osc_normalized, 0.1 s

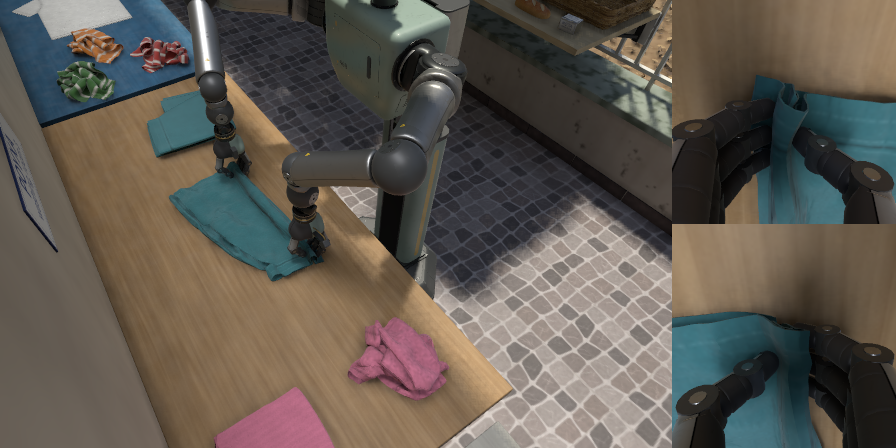R 461 -191 861, 0 0 -100, -100 1 0, 10, tips 0 -13 144, 23 14 146, 0 14 147, -23 14 146. L 434 204 863, 0 0 -100, 100 -1 0, 13, tips 0 15 145, 23 -15 147, 0 -16 147, -23 -15 147. Base. Camera 794 883 1898, -35 -53 -77, -83 56 -1

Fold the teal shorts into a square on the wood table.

[-0.010, 0.000, 0.000, 0.000, 0.000, 0.000, 0.36, 0.000, -0.036, -0.004, 0.000, 0.025, -0.002, 0.000, 0.018, 0.000, 0.000, 0.020, 0.001, -0.007, 0.000, -0.001, 0.000, 0.000, 0.000, 0.36, 0.000, 0.038, -0.003, 0.000, -0.019, 0.000, 0.000, -0.025, 0.001, 0.000, -0.033, -0.003, 0.000, 0.000, 0.000]
